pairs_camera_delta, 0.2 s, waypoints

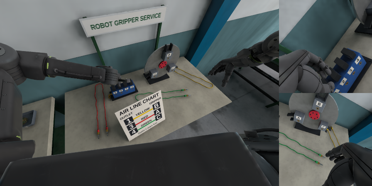R 351 -66 422, -11 75 65, 4 -65 76, 81, tips 13 -10 103, 18 89 104, 3 90 105, -11 90 102, -24 88 86. L -131 -58 608, 0 54 84, 12 83 -54, 15, tips 13 -27 103, 19 -54 104, 5 -55 104, -8 -33 55, -18 -33 49. Base. Camera 702, 0 -53 -85

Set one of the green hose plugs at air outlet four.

R: position x=+0 y=+0 z=-1 thumb thumb_x=+0 thumb_y=+0 thumb_z=+0 index index_x=+0 index_y=+0 index_z=+0 middle middle_x=+0 middle_y=+0 middle_z=+0 ring ring_x=+0 ring_y=+0 ring_z=+0 little little_x=+0 little_y=+0 little_z=+0 | L: position x=+0 y=+0 z=-1 rotation rx=+0.5 ry=+0.2 rz=-0.1 grip=+12 thumb thumb_x=+0 thumb_y=+7 thumb_z=+2 index index_x=+0 index_y=-5 index_z=+1 middle middle_x=+0 middle_y=-4 middle_z=+2 ring ring_x=+0 ring_y=+0 ring_z=+1 little little_x=+0 little_y=+0 little_z=+1
